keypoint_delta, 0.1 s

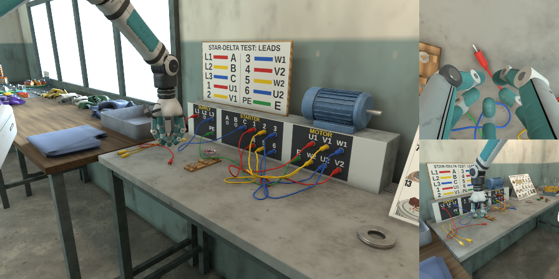R -143 326 1007, 0 100 1, -11 -1 99, 27, tips 0 -22 147, 20 -7 147, 12 17 147, -13 17 146, -20 -7 147. Camera 403, 0 31 95, 100 1 0

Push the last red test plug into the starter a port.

R500497488498499493501500502t500500500i502500501m501501501r500501500l499499499
